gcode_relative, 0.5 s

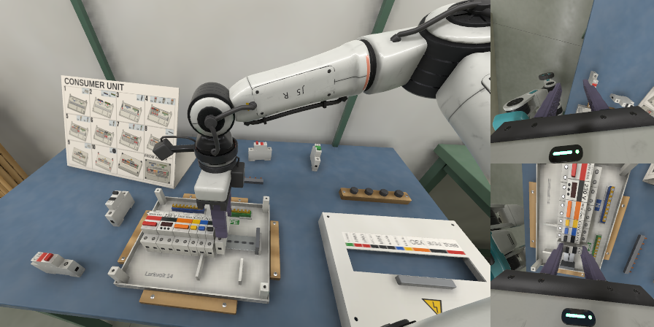R 392 -53 88, -6 3 -100, 92 -39 -7, 44. L 361 353 163, 0 0 -100, 100 -2 0, 55. Base. Camera 150 -25 473, 71 -23 -67, -30 -95 0

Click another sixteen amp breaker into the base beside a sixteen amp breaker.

T1 G91 G1 X-0.8 Y5.2 Z-8.1 A0.5 B-0.2 C0.0 S34.3
